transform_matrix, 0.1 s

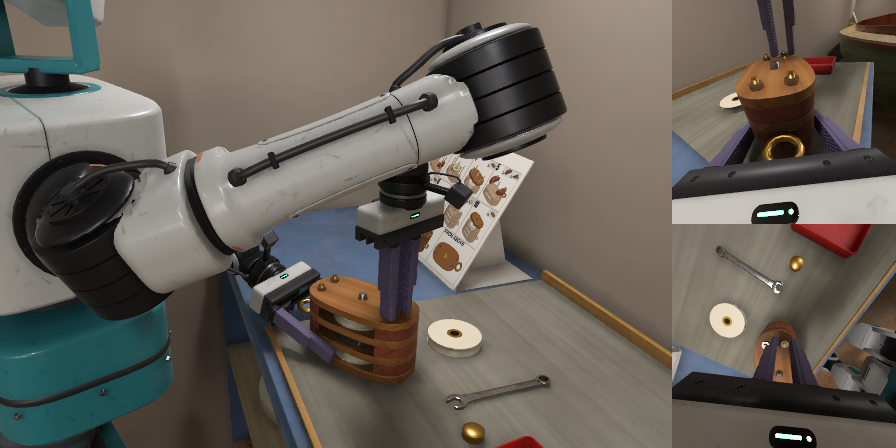R 448 -157 134, 0 0 -100, -100 -3 0, 22. L 438 -60 33, 25 -92 -31, -96 -26 0, 98. Base. Camera -59 -652 552, 58 72 -38, 79 -62 1
right matrix: 0.030 -1.000 -0.001 0.448 -1.000 -0.030 0.004 -0.157 -0.004 0.001 -1.000 0.134; gripper: 0.022
left matrix: 0.084 -0.965 0.250 0.438 -0.300 -0.264 -0.917 -0.060 0.950 0.002 -0.312 0.033; gripper: 0.098
base: 0.000 0.000 0.000

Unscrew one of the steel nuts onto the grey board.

right matrix: 0.030 -1.000 -0.001 0.448 -1.000 -0.030 0.004 -0.157 -0.004 0.001 -1.000 0.135; gripper: 0.000
left matrix: 0.082 -0.964 0.252 0.438 -0.298 -0.265 -0.917 -0.059 0.951 0.000 -0.309 0.034; gripper: 0.088
